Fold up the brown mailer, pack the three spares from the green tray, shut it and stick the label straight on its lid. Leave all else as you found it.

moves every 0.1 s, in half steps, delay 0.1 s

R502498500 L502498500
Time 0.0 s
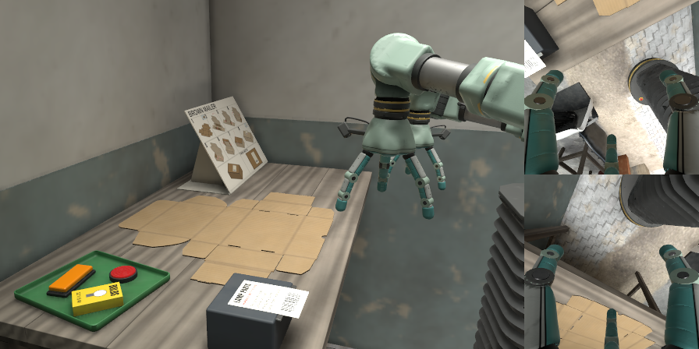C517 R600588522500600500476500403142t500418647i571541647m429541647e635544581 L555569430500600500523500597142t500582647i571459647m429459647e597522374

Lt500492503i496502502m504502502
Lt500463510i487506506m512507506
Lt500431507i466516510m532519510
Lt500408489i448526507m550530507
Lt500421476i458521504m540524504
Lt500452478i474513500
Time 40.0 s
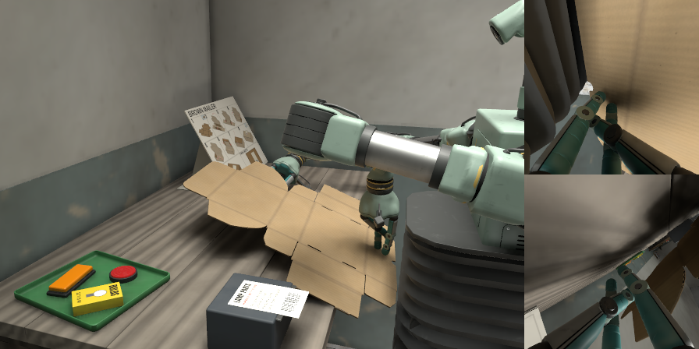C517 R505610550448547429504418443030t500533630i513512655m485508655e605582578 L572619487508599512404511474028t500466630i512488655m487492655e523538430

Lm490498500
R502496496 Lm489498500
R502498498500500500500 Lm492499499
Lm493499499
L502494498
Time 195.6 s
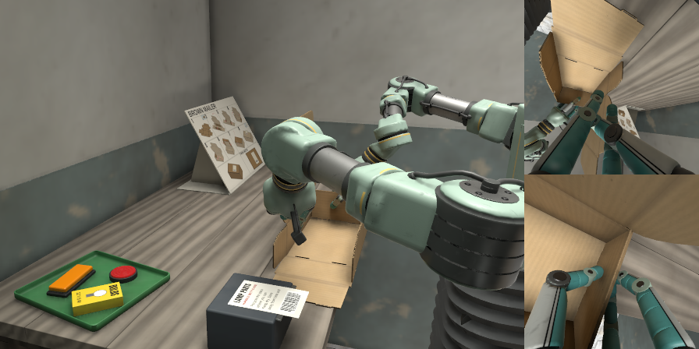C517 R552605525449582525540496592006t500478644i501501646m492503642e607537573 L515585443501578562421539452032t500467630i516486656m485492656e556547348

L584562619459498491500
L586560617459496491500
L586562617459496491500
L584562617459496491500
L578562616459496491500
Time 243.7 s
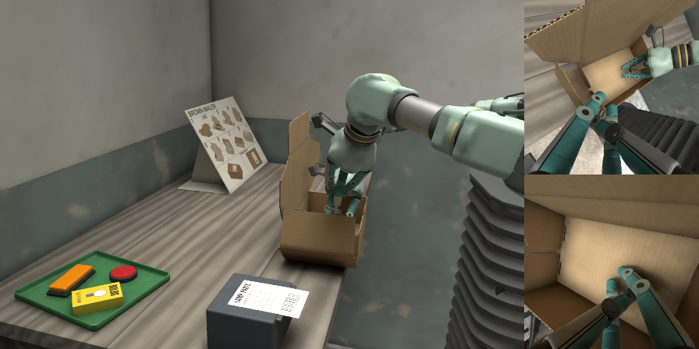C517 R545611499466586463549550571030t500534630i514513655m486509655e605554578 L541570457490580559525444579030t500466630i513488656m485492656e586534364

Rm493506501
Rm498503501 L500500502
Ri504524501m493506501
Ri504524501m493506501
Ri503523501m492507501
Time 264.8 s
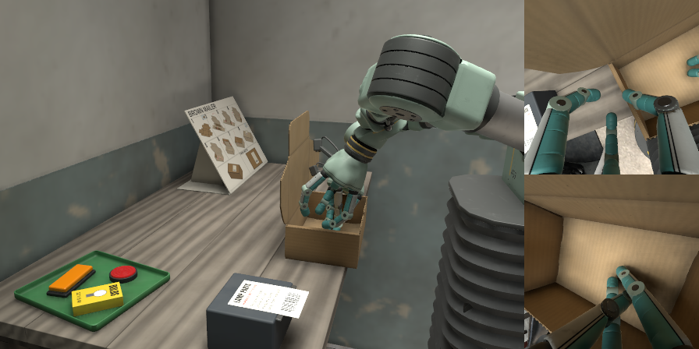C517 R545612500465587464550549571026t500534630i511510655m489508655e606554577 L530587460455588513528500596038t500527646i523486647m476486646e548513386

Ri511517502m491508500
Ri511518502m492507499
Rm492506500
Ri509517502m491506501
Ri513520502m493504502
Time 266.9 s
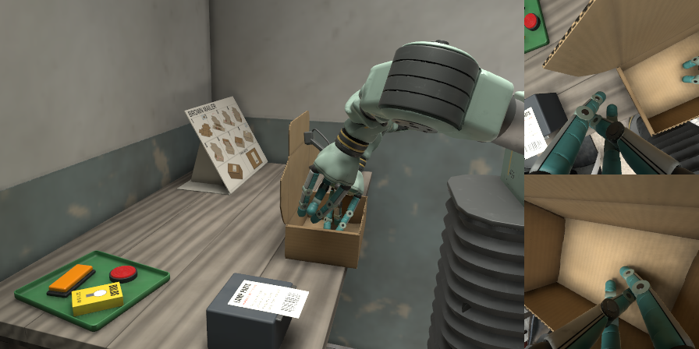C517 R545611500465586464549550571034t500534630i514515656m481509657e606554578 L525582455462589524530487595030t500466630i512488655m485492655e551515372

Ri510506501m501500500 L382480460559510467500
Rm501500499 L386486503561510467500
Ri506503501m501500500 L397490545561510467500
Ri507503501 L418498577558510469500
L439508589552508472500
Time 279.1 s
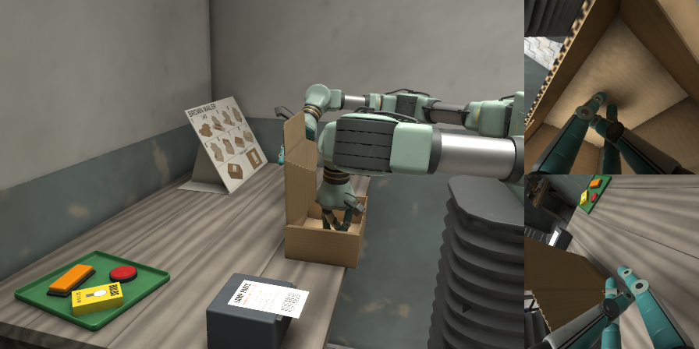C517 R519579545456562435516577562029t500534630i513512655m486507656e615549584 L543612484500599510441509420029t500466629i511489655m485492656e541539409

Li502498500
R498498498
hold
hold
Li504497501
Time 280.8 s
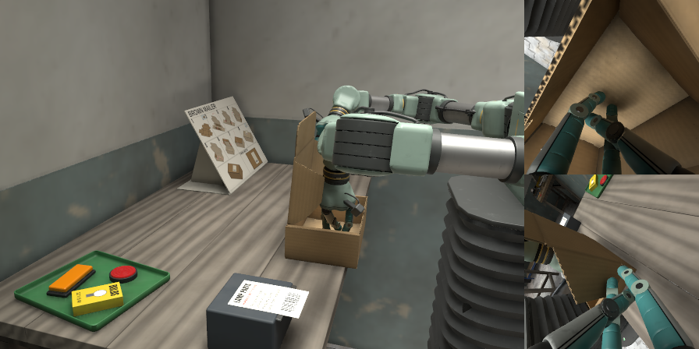C517 R541579537458561433516578561029t500534630i513512655m488509655e633550592 L543613484500599510441508420031t500466629i514488654m485492656e541539409

R509494415511518511500m495498500 Li507494502
R499492412515526517500m494497500 L504512496m498500500
R499494410520530520500m494497500e477474494 Li505495503
R499498410520532520500m492497500e463470489 Lm498500500
R485502421520532520500i498497500m492498500e440474477 Li506494503m500500499
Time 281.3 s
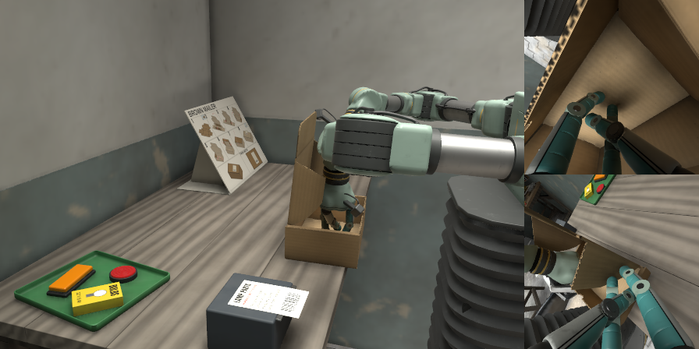C517 R542579521444563447519573566030t500534630i515516656m489506655e633548592 L542613484500599510441508419030t500466629i513488653m484492656e541539409

R463502437522534518500i498495500m493502501
R438502459519532514500i498494499m496504501 Li507494503m501500500
R426504476515526511500i501496500m497505501 Li507494503
R441504489509518507500i501495500 Li507494503
R465504495i502497500 Li510492503
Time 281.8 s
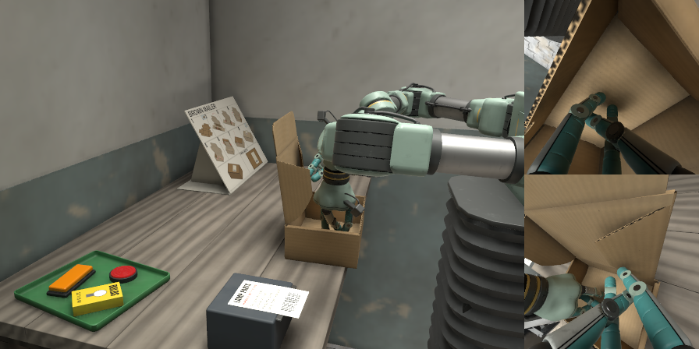C517 R533580511428562468526566570026t500534630i511513655m488505655e619544586 L542613484500599511441508419030t500466629i512488654m484492656e541539409

Ri502497500 Li509493503
Ri504500500 Li510494504
Ri502499500 Li511495504
Ri503500500
Li513494503
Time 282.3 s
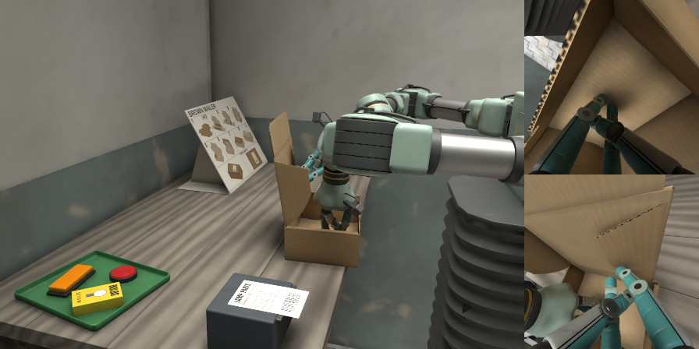C517 R530580511427561471527566570025t500534630i511510655m489505655e615545584 L542612484499599511441508419027t500466629i508489654m485492656e541539409

R516494501498496498500i503501500 Li512494503
R543490504494490497500i501500500 Li514494503
R563488515489480493500
R568492526483470489500 Li515494503
R552492544479464486500
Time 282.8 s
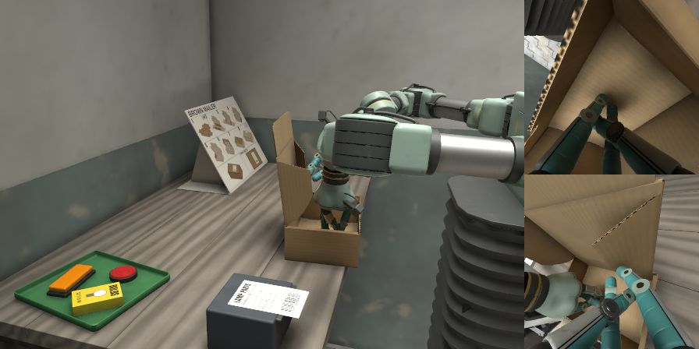C517 R537580512430562464525567570026t500534630i512511654m489505655e620545587 L542612484499599511441508419027t500466629i508489655m485492656e541539409

R525490562477464484500i499500500e566512527 Li516493503
R512488573479470486500e550514518 Li517493503
R516488575483478489500i501502501e549518516
R534492571489486493500m497502501 Li518493503
R548494570 Li518492503
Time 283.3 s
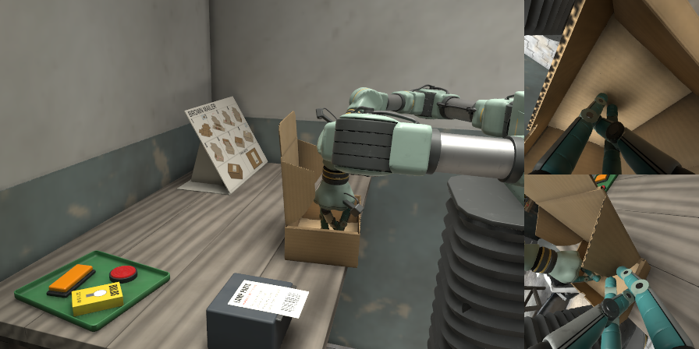C517 R543578525446562443517575564027t500534630i512512655m488505655e635547592 L542612484499599511441508419027t500466629i509489655m485492656e541539409

R547496558m496503501 Li519492503
R531498536m496503501
R515498515m496503501 Li520492503
Rm496502501
Rm496502501 Li520491502
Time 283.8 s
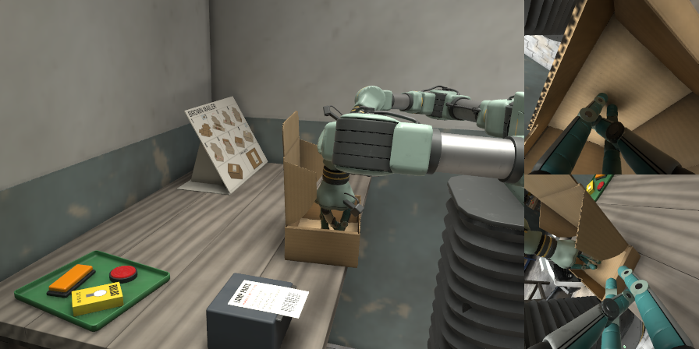C517 R550578534448561441517576563030t500534630i513512655m485508656e645548595 L542612484499599511441508419027t500466629i509489655m485492656e541539409

Li521491502
Rm498501500 L508512495i522491502
L508498495i523491502
L508484495i523491502
L500476494495508510500i523491501
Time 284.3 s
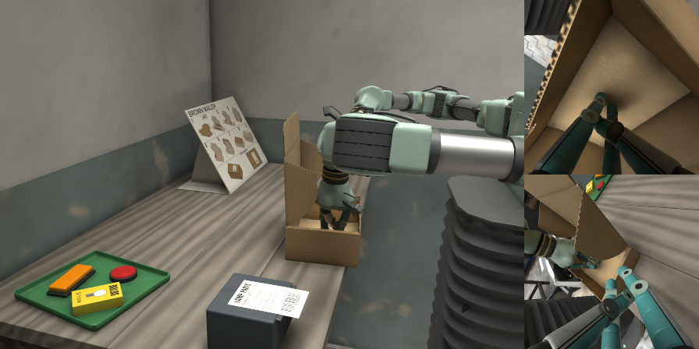C517 R550578534448562441517575563030t500534630i513512655m485508656e646548595 L542612484499599511441508419031t500466629i514487656m485492656e541539409

Rm498501500 L487472493492516523500i516493500
L473478490487526537500i497499499
L465490487484534548500i490502499
Rm495503501 L459498485480538554500i490503499
L459502485479540556500
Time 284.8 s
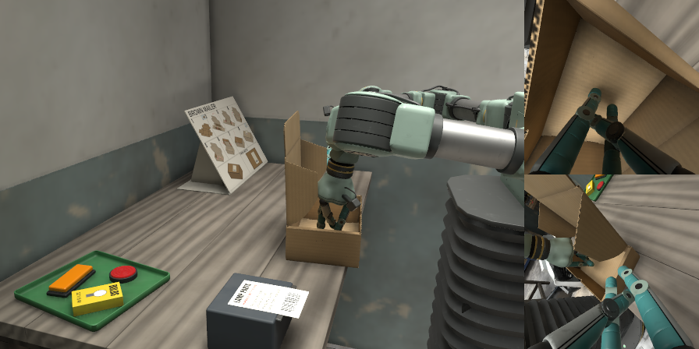C517 R550578534448561441517575563028t500534630i513512655m488506655e646548595 L537609483480598505431489429034t500466629i519485657m485492656e542531412

L457502486479540556500i498501500
L459502485479538556500
L459502485480536552500
L459502489484532546500i499500500
L459500495489524531500i498501499
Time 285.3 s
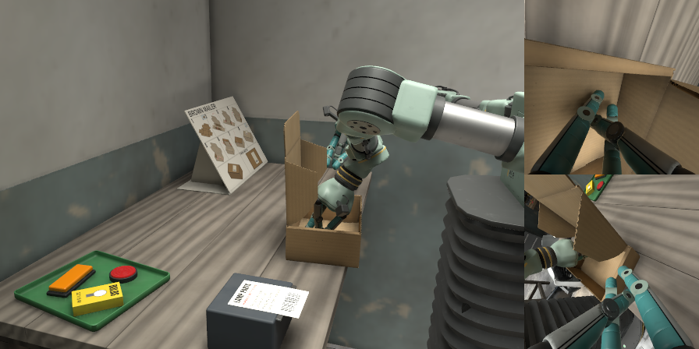C517 R550578534448562441517575563028t500534630i513512655m487507655e646548595 L527609480445584501426452453032t500466629i515486656m485492656e545523420

L456498502495516516500e503498510
L451498512499516506500i498501499e498504496
L443498519500518502500e493512485
L440498525500524500500e490520481
L440498527500526500500
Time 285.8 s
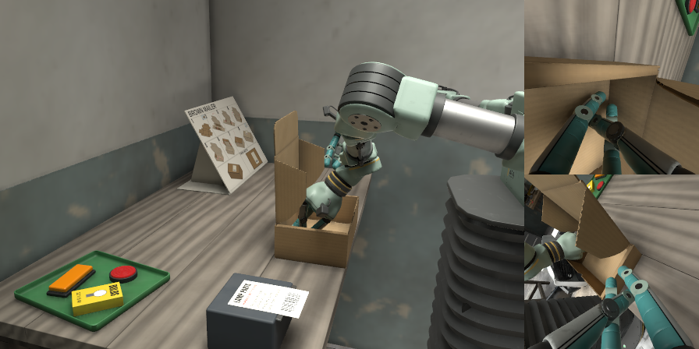C517 R550578534448562441517575563028t500534630i513512655m487507655e646547595 L517610482437578507425443466029t500466629i513488655m485492655e546522422

L440496531502528500500
L441498533502528500500
L443498537502528500500
L443498539502528502500
L445496541502528502500
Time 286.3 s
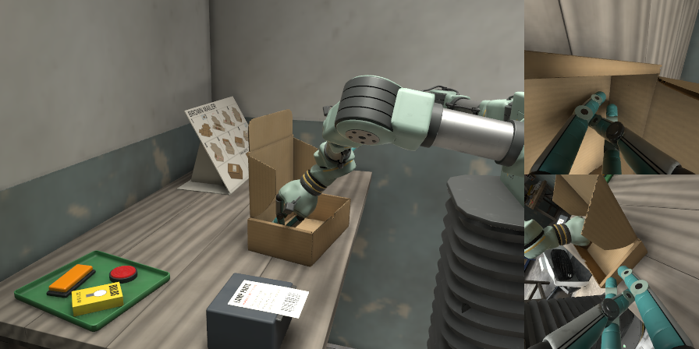C517 R550578534448562441517575563028t500534630i513512655m487507655e646548595 L505610490440578519420443481029t500466629i512488655m485492655e544527418

L449496540502526502500
L462496529500520500500e499518512
hold
hold
hold
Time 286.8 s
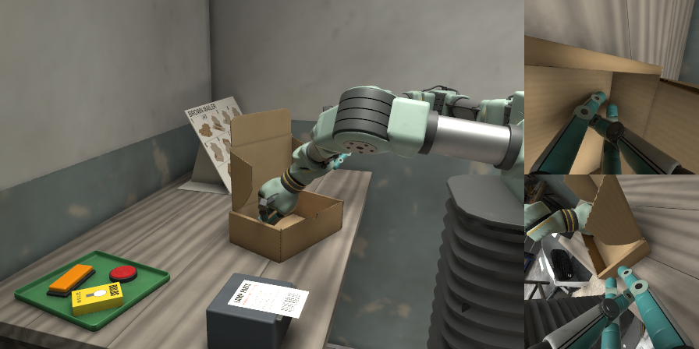C517 R550578534448562441517575563028t500534630i513512655m487507655e646547595 L496610497444578527418443493029t500466629i512488655m485492655e544531419

L502496498
hold
R502498498498506496500 L506492496
R506500498495516484500 L515486489
R512500499490528473500 L528466476
R516500499487534467500 L539436461502498500500
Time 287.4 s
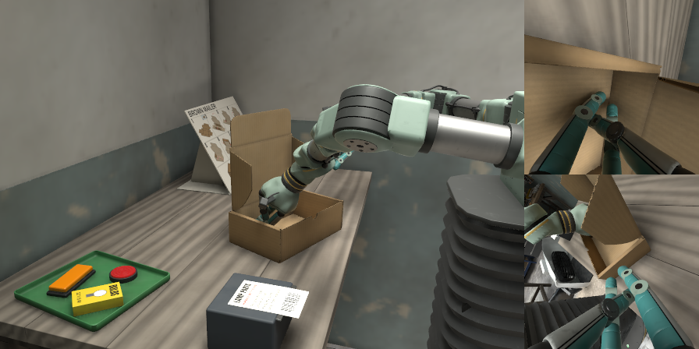C517 R550578535448563442523576561028t500534630i513512655m487507655e646547595 L497609496443578527418443493029t500466629i512488655m485492655e544530419

R516500501485538465500 L547408440503492494500
R516502501485540465500 L551392419507482485500e516412422
R514502501485542465500 L553396395508472477500
R514502499487542467500 L552408377508464473500
R514502499487542469500 L551428361508462471500
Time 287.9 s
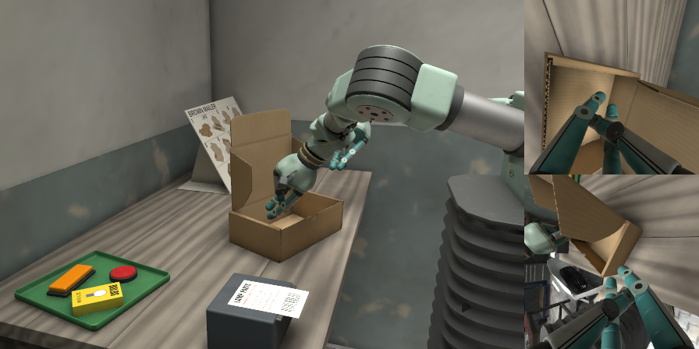C517 R553579536449570449556572542028t500534630i513512655m487507655e646545595 L507591482447581525415450482029t500466629i512488655m485492655e546516405

R514502499487542469500 L546448350508462471500
R514502501487544469500 L543466342506462473500e533478365
R514502501488544471500 L539480338506464475500e539488364
R514502501488544471500 L537490338504464478500
R516502501488546473500 L537494338504466478500
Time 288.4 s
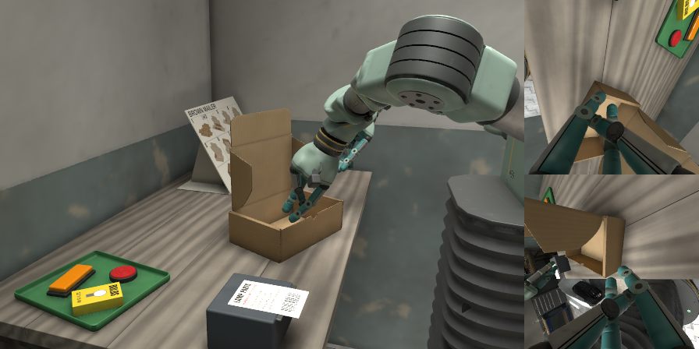C517 R556581536451576458579559515028t500534630i513512655m487507655e646543595 L515582451456588517416466458029t500466629i512488655m485492655e552508378

R516502499488546473500 L537498336502466478500
R516502499488546475500 L537500338502466480500
R514502501488548477500 L537504338500464480500
R514502501488548477500 L537504340500464482500e572548380
R514502501488548479500e490488497 L537506340499464482500e573566386
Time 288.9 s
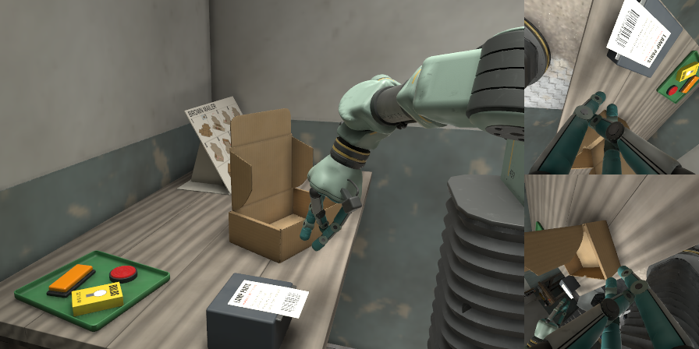C517 R558582537453581466588544482028t500534630i513512655m487507655e645542595 L523582418466594509425479437029t500466629i512488655m485492655e564511350

R514502501488548479500 L535508341499464482500e577574391
R514502501488550479500 L537510340497464482500e580580401
R514502503488550481500 L537512338497462484500e585578413
R516504503488550481500 L537514340495462484500e582584425
R516504503489550483500 L535516341495460484500
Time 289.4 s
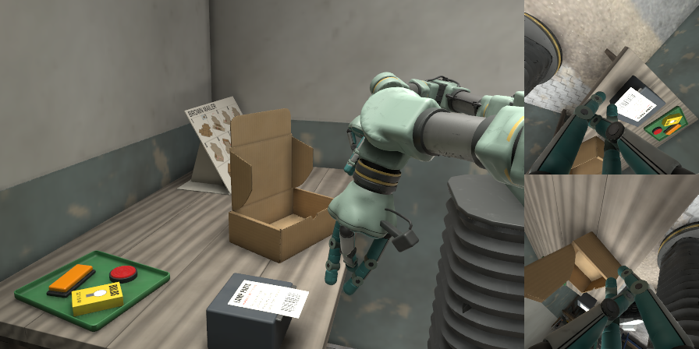C517 R561583537455586476580527446028t500534630i513512655m487507655e643540594 L531585382477597501443488419029t500466629i512488655m485492655e585530324

R514502503491552483500 L535520343493458485500
R514502503491552485500 L537524342493458485500
R514502501491552487500 L537530342493466489500
R516504503491552489500 L537536344495478492500
R514502501493544491500 L533536367
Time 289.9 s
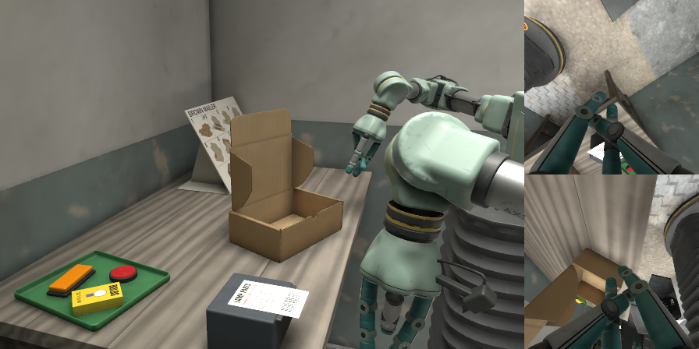C517 R564584538457589485560515421028t500534630i513512655m487507655e641539594 L538590353487599494463489408029t500466629i512488655m485492655e599543315

R510502501495530492500 L523524412
hold
hold
hold
R502498502
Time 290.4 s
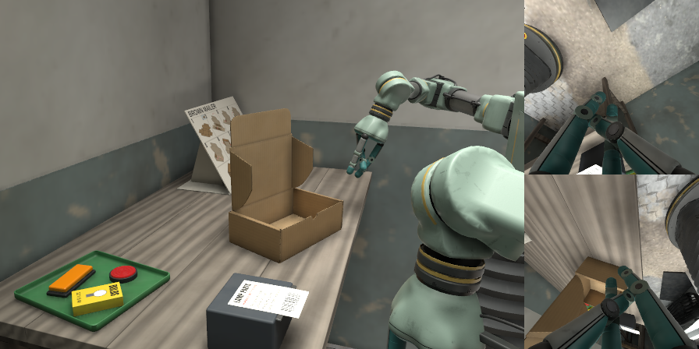C517 R565585538459591490546511412028t500534630i513512655m487507655e639539593 L541594339488599493466489407029t500466629i512488655m485492655e609553312

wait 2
R504496502 L504496500
L504494500
hold
R504498502
hold
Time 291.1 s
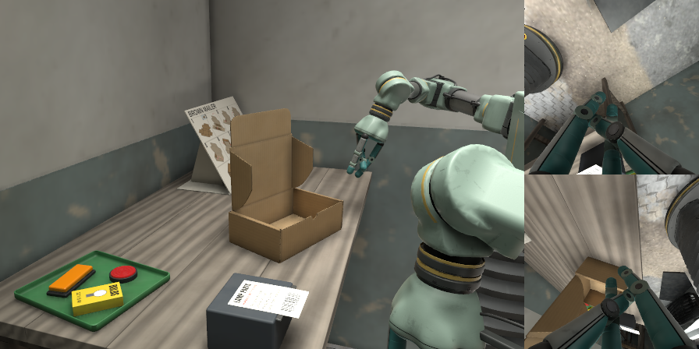C517 R565584539459591490546511412028t500534630i513512655m487507655e639539593 L541594338488599492466489407029t500466629i512488655m485492655e609553312

hold
Lt500504504i503499501m497498501
Lt500527518i516492502m485491502
Lt500558526i535483500m465479499
Lt500586520i544478496m455473494
Lt500587502i541480492m458475490
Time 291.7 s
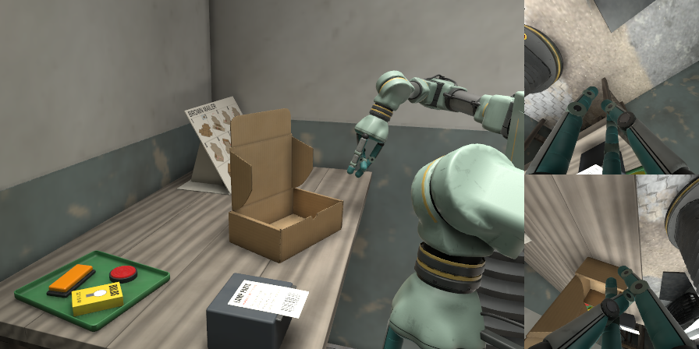C517 R565584539459591490546511412028t500534630i513512655m487507655e640539593 L541594338488599492466489407039t500504652i533478657m465481657e609553312

Lt500558493i531485490m471483490
Li518491492
Lt500513495
hold
R502496500 L502494502
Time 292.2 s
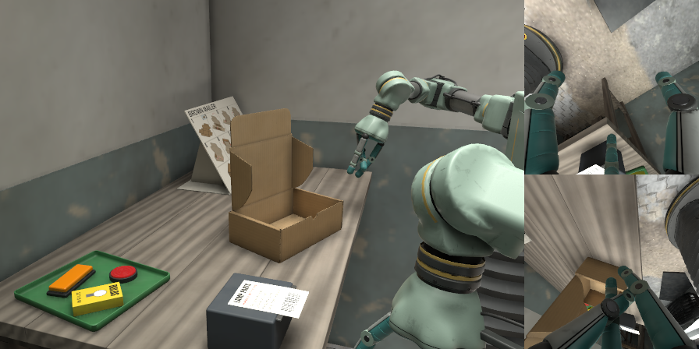C517 R565584539459591490546511412028t500534630i513512655m487507655e640539593 L541594338488599492466489407142t500579648i570460647m429459647e609553312

R502486500e500486500 L502486502e496484500
R502472500e500474500 L502472500e498472502
R502456502e500456500 L502456500e496456500
R502440502e498450500 L504440500e494448500
R502440502e498450500 L504440500e494446500
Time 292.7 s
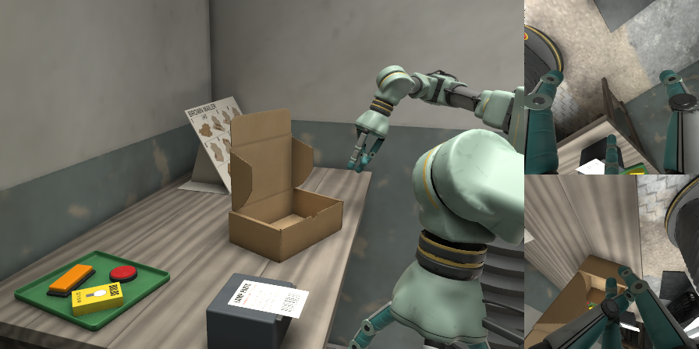C517 R565580539459591490546511412028t500534630i513512655m487507655e640536593 L541589338488599492466489407142t500582647i571459646m429459647e609550312

R502446502e498454500 L504444502e494450500
R502454500e498456500 L502452502e494452502
R502456500e498456500 L502452502e496452500
R502454500e498456500 L502452500e496452502
R502454500e498454500 L502452500e496452500
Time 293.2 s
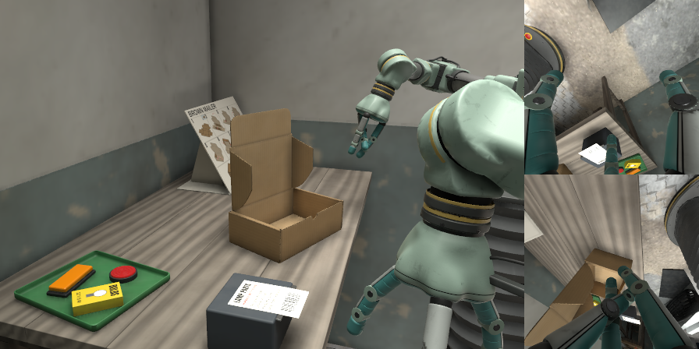C517 R565569539459591490546511412028t500534630i513512655m487507655e640526593 L541579339488599492466489407142t500582647i571459646m429459647e609540312

R504452500e498456500 L504452500e496454500
R504456500e498458500 L504456500e496456500
R504456502e498460500 L504456502e496458500
R502458502e498458500 L502456502e496456500
R502454502e498456500 L502454502e496452500
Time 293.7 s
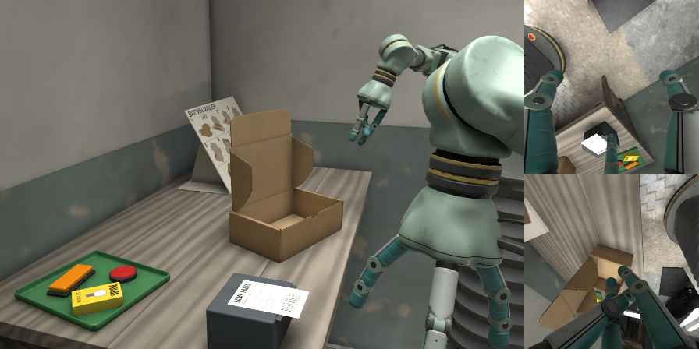C517 R566560538459591490546511412028t500534630i513512655m487507655e640517593 L541570338488599492466489407142t500582647i571459646m429459647e609531312

R502454502e498456500 L502454500e496452500
R502454500e498456500 L502452500e496452500
R502456500e498460500 L502454500e496454502
R502458500e498458500 L502456500e498456502
R502464502e498460500 L504464502e498454500
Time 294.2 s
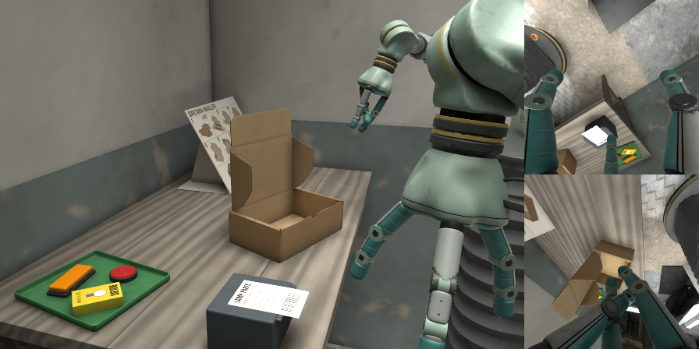C517 R565552539459591490546511412028t500534630i513512655m487507655e640508593 L541561338488599492466489407142t500582647i571459646m429459647e609522312

Re500472500 Le500466502
L504488502
hold
hold
R502496500
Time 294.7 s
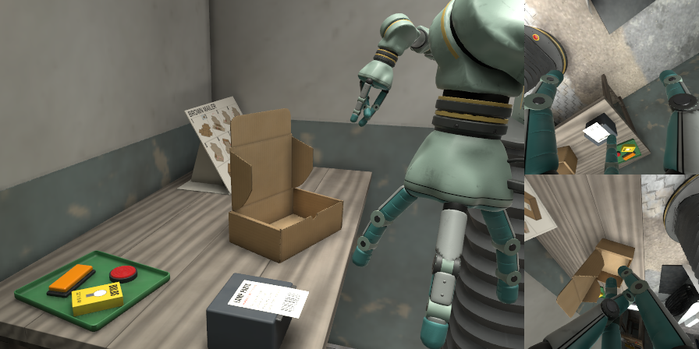C517 R565549539459591490546511412028t500534630i513512655m487507655e640502593 L541558339488599492466489407142t500582647i571459646m429459647e609516312

hold
hold
B500501498
B501505492
B502511482
B504517470
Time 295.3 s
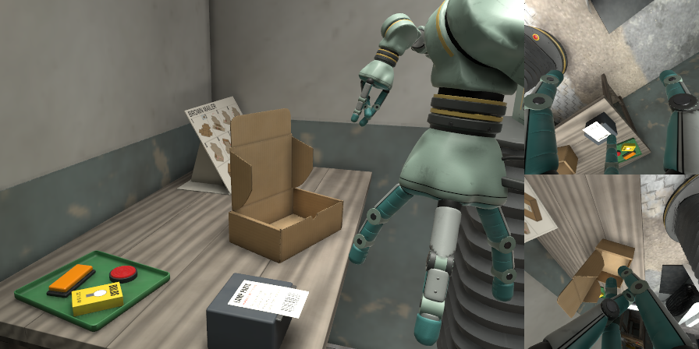C517 R566548539459591490545511411028t500534630i513512655m487507655e640502593 L540557340488599492465488407142t500582647i571459646m429459647e608516312

B505523459
B506529450
L500500496 B508535441
B509539433
B511543426
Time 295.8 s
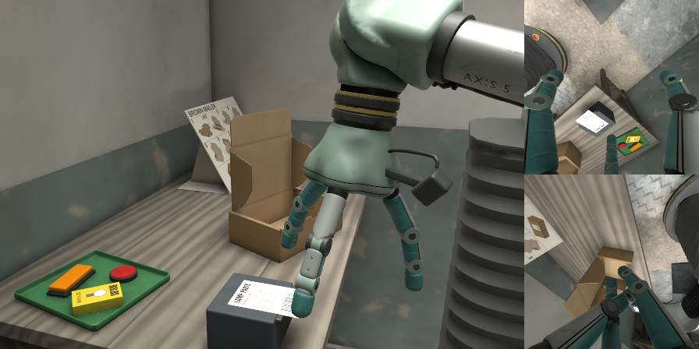C517 R575548541458591497530511405028t500534630i513512655m487507655e655502583 L516557348487599494450489414142t500582647i571459646m429459647e582516309

B511545421
B513548416
B513550413
B513551412
B513550412
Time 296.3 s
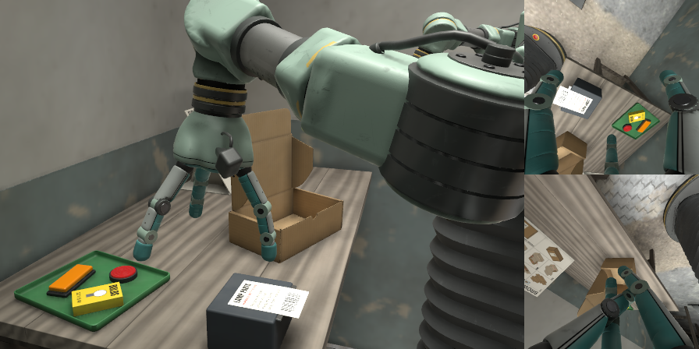C517 R590548540459591509503511401028t500534630i513512655m487507655e678502559 L480557371486599498428489432142t500582647i571459646m429459647e534516316

B513549413
B513548416
R504498502 B511546421
B510543427
B509538433
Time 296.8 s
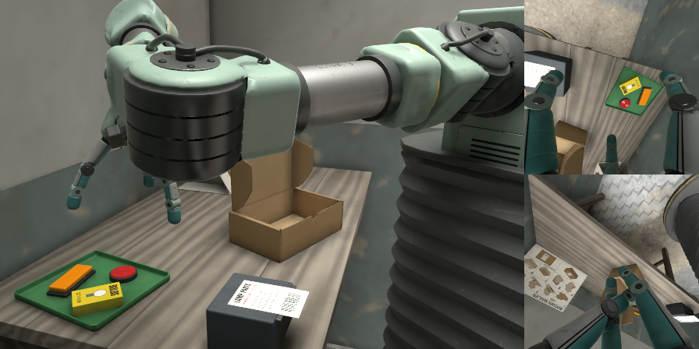C517 R604548534463591520474511404028t500534630i513512655m487507655e695502527 L450558404486599502411489455142t500582647i571459646m429459647e486516336

B509534441
B507529450
B505523460
B503516471
B502510482
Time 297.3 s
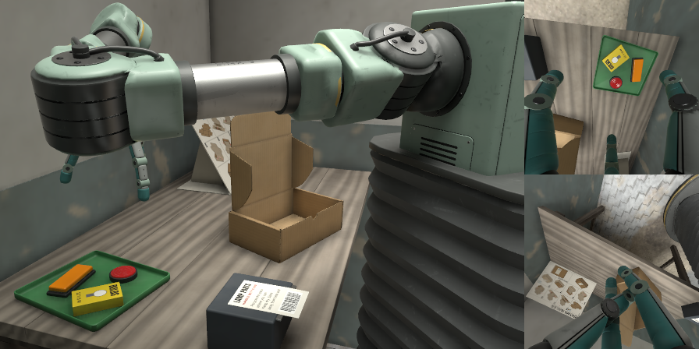C517 R612548529467591527457511410028t500534630i513512655m487507655e701502504 L437558429487599505405489472142t500582647i571459646m429459647e459516357

hold
hold
hold
hold
hold
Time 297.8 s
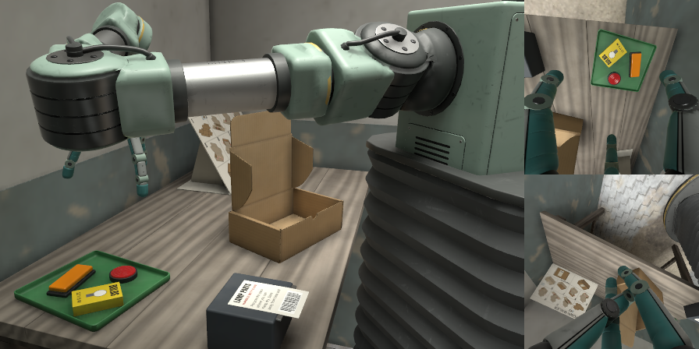C517 R614548529468591527455511411028t500534630i513512655m487507655e702502500 L437557432487599505404489474142t500582647i571459646m429459647e455516361

L498504498t500499500i499501500m501500500
L486532501t500491500i491505500m508505500
L474564504t500488500i489506500m510506500
L462592507t500489500i490506500m510506500
L459602509t500492500i490506500m509505500
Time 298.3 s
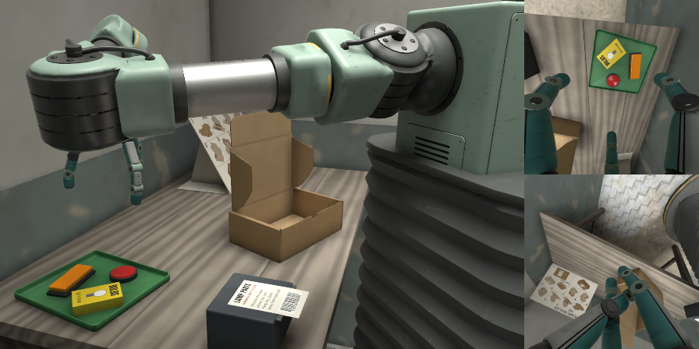C517 R614548529468591527455511411028t500534630i513512655m487507655e701502500 L434564433487599505404489474128t500572647i562464647m437464647e455516361

L457604510t500494500i490506500m510505500
L458598507i490506500m510505500
L470570504t500495500i490506500m509505500
L484536501t500493500i490506500m509506500
R504498498 Lt500492500i496502500m509505500
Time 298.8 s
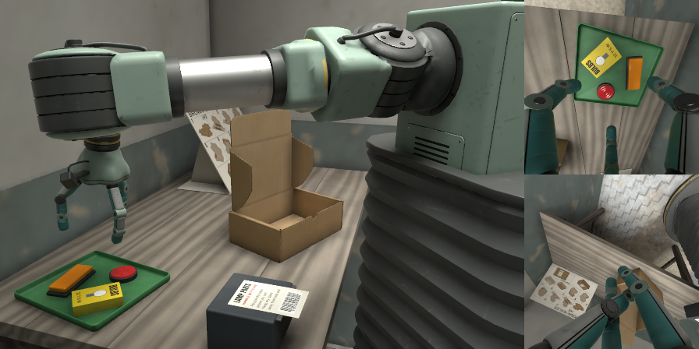C517 R613548529468591527455511411028t500534630i513512655m487507655e701502500 L426583434487599504404489474101t500563647i548473647m451471647e453515364

Lt500491500i496502500m504502500
Lt500491500m504502500
Lt500492500
Lt500498499i492505499m509505499
Li499501500m501501500
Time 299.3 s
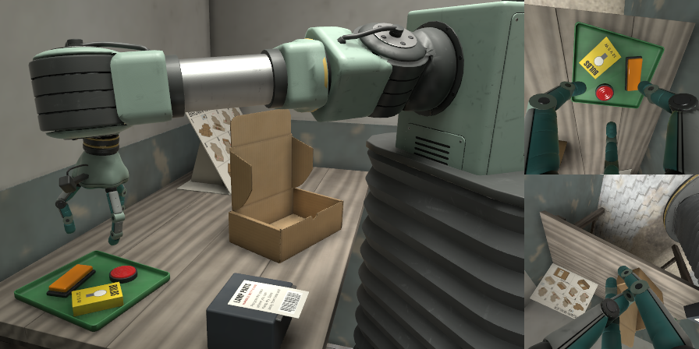C517 R614548528468591527455511411028t500534630i513512655m487507655e702502500 L425584434487599505404489474082t500550647i543475647m458475647e453515364

L504496500t500496499i495503499m504503499
Lt500497500i503498500m497498500
L504496500
hold
Lm498499500
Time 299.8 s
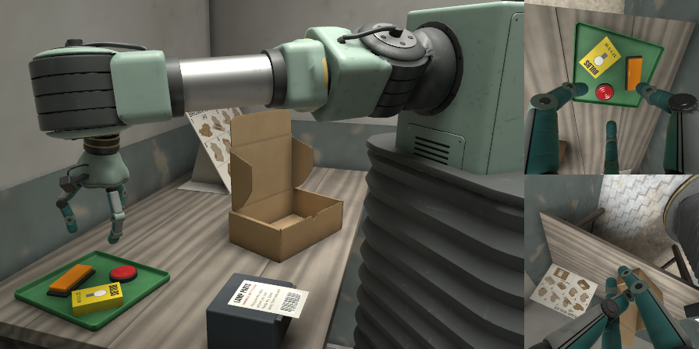C517 R614548529468591527455511411028t500534630i513512655m487507655e702502500 L426584435487599505404489474078t500548646i541476646m460476646e453515365

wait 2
L502500496496526500500t500501500m499500500
L503504492492550501500
L503506490490572501500
L503508488490578501500
L503508488490580499500
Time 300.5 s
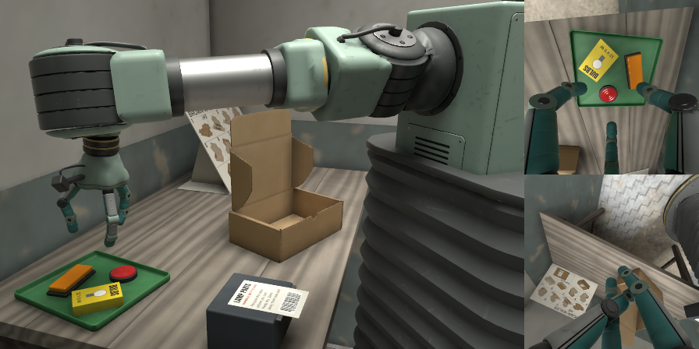C517 R614548529468591527455511411028t500534630i513512655m487507655e702502500 L426585434488599504401488495080t500548646i542476646m458476646e453515365

L503508488490580499500
L503508488490580499500
L501506488492580501500
L503506488492580501500
L503506488492580499500
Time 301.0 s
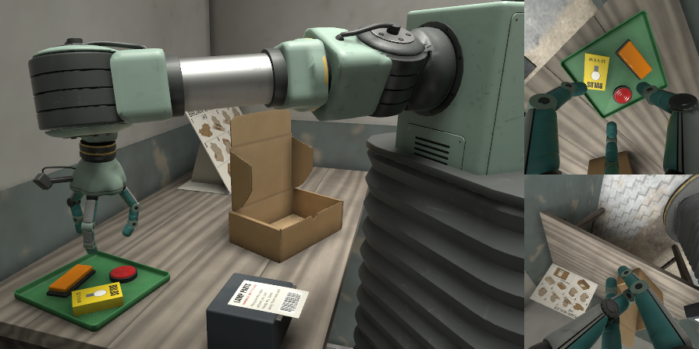C517 R614548529468591527455511411028t500534630i513512655m487507655e702502500 L426587432491600503414490550080t500548646i542476646m458476646e454515364

L503506488492580499500
L503508488492582499500
L503508488494582499500
L503508488494580499500
L503506488494580499500
